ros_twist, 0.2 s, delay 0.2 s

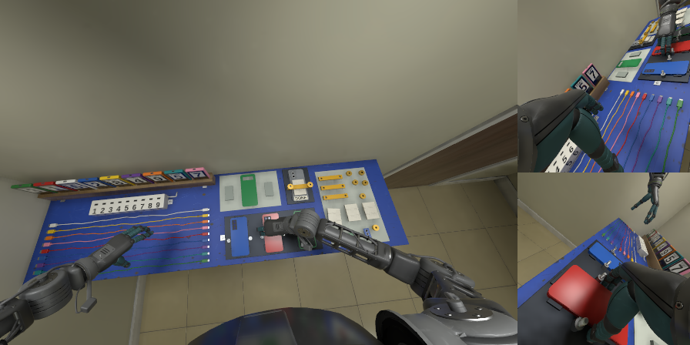R 248 -72 14, 9 1 -100, 4 100 1, 80, tips 15 -1 125, 24 94 125, 6 94 126, -10 40 62. L 252 414 155, 0 0 -100, -82 57 0, 96, tips 15 12 123, 21 -106 124, 4 -106 125, -13 -107 122. Base. Head -9 69. Camera 215 -8 818, 36 -5 -93, -15 -99 0

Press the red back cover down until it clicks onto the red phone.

right_twist: {linear: {x: 0.000, y: 0.000, z: 0.018}, angular: {x: 0.00, y: 0.00, z: 0.00}}
right_gripper: {position: 0.095}
right_thumb: {thumb_x: 0.000, thumb_y: 0.005, thumb_z: 0.001}
right_index: {index_x: 0.000, index_y: 0.000, index_z: 0.000}
right_middle: {middle_x: 0.000, middle_y: 0.000, middle_z: 0.000}
right_ring: {ring_x: 0.000, ring_y: 0.000, ring_z: 0.000}
left_twist: {linear: {x: 0.000, y: 0.000, z: 0.000}, angular: {x: 0.00, y: 0.00, z: 0.00}}
left_gripper: {position: 0.096}
left_thumb: {thumb_x: 0.000, thumb_y: 0.000, thumb_z: 0.000}
left_index: {index_x: 0.000, index_y: 0.000, index_z: 0.000}
left_middle: {middle_x: 0.000, middle_y: 0.000, middle_z: 0.000}
left_ring: {ring_x: 0.000, ring_y: 0.000, ring_z: 0.000}
cmd_vel: {linear: {x: 0.000, y: 0.000}, angular: {z: 0.00}}
head: {pan: 0.00, tilt: 0.00}
